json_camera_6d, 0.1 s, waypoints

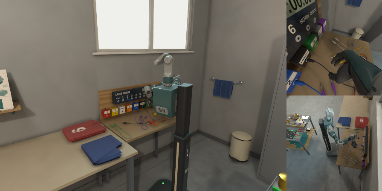R 57 99 1964, -36 81 46, 84 6 54, 28, tips 15 25 124, 24 68 125, 6 68 125, -10 40 66, -22 39 59. Base. Camera 1556, 0 -96 -26
{"arm": {"position": [0.057, 0.099, 1.964], "rotation": [-0.406, -0.584, 0.703, 0.840, 0.065, 0.538], "gripper": 0.028, "thumb": [0.015, 0.025, 0.124], "index": [0.024, 0.068, 0.125], "middle": [0.006, 0.068, 0.125], "ring": [-0.010, 0.040, 0.066], "little": [-0.022, 0.039, 0.059]}, "base": [0.000, 0.000, 0.000]}

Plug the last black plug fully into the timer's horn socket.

{"arm": {"position": [0.052, 0.097, 1.936], "rotation": [-0.483, -0.553, 0.679, 0.804, 0.026, 0.594], "gripper": 0.029, "thumb": [0.015, 0.025, 0.125], "index": [0.024, 0.069, 0.125], "middle": [0.006, 0.069, 0.125], "ring": [-0.010, 0.040, 0.066], "little": [-0.021, 0.039, 0.059]}, "base": [0.000, 0.000, 0.001]}
